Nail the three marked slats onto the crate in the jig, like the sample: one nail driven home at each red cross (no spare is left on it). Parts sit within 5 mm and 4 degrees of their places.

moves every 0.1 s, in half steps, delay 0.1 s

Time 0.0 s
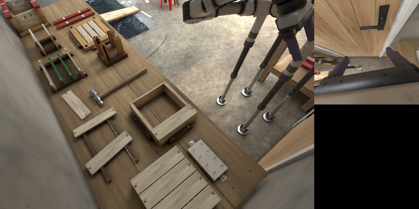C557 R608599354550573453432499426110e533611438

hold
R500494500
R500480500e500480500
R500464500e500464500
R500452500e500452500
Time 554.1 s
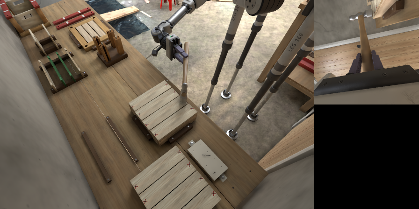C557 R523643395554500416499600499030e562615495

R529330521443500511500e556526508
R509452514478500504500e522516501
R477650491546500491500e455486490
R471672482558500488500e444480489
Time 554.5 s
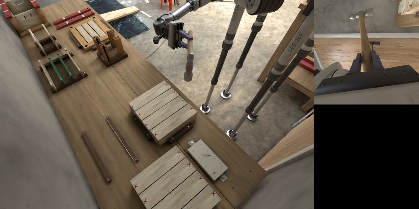C557 R527623397554483417493597476030e569618497

R495518489506498499500e490500497
R514410498471500506500e528514505
R515408503471500506500e528512505
R506452505479500502500e518522498
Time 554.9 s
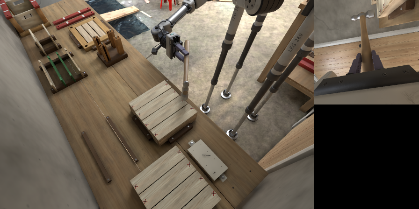C557 R524635394554496416496600492030e564615496

Re508514499
R500494500493500500500
hold
hold
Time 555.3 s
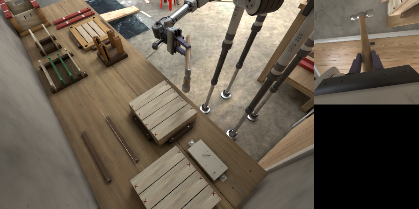C557 R525629395554490416496599485030e566617496

R507446510474502501500
R510426517466506503500e531510505
R492554501512506497500
R472698480565502488500
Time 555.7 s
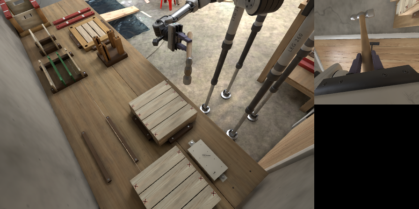C557 R526621396552480417494596474030e569618497

R481630482543498492500
R506448495480500503500
R522346511450502511500
R524356522449500510500
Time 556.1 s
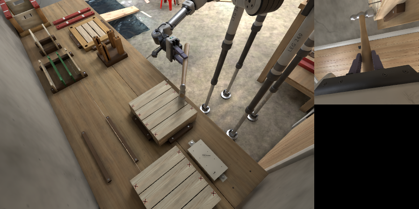C557 R523639394551495414499600494030e564616496

R495532506504500498500e493494500
R473688483558500488500e437466492
R481626482542500493500e455476494
R506448495482500504500e513510502
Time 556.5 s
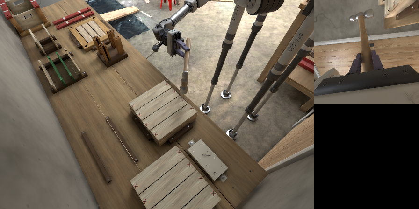C557 R523640394551496414499600495030e563614496

R523346512451500509500e552522510
R522356524447500509500e548528505
R495532506504500498500e497504498
R473688483560500489500e442480488
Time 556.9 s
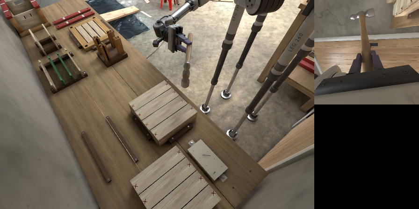C557 R526623396552482416494597476029e569616497

R481628482543500492500e457486491
R506450495482500504500e513508502
R522348511449502510500e550522509
R522356524446500510500e548528505
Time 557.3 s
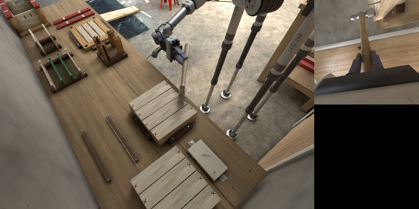C557 R523639393551496414498600494030e563615496

R495530506504500498500e498510496
R473686483561500487500e442480488
R481628482543498492500e457486491
R506450495482500504500e512508501
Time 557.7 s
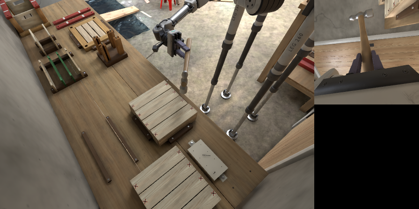C557 R523640394551496414499600495029e563615496

R523346509449502510500e552522510
R524356522447500509500e550528506
R495530506504500498500e500508497
R472688485560500489500e442480488
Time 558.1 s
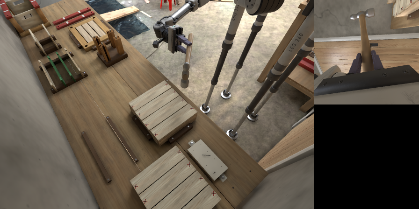C557 R526623395552482416495597476029e568617497

R481628482542500493500e456480493
R505458494485500504500e509508501
R514396498468500507500e531512508
R512422504472500505500e523516502
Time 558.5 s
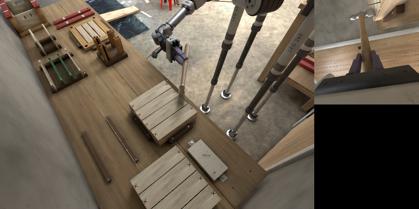C557 R523640393551496414498600494030e563615496

R503466502483500500500e513516499
R499488502492500501500e506510499
Re500508497
Re504508498
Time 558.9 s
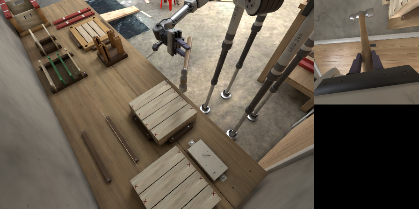C557 R524630393551488415496599483029e566616496

Re504510498
hold
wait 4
R501496498
hold
